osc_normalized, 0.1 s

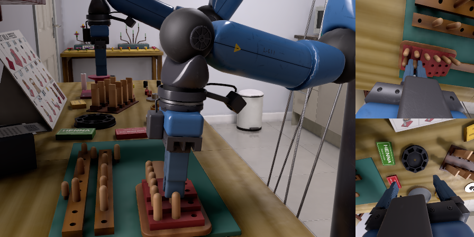R 582 -261 166, 0 0 -100, 0 -100 0, 94. L 477 341 66, 9 0 -100, -1 -100 0, 11. Base. Camera 569 869 316, -18 -95 -26, -98 18 0

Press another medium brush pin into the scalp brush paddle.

[0.000, 0.000, 0.000, 0.000, 0.000, 0.000, -1.00, 0.002, -0.002, -0.021, 0.000, 0.000, 0.000, 1.00, 0.000, 0.000, 0.000]
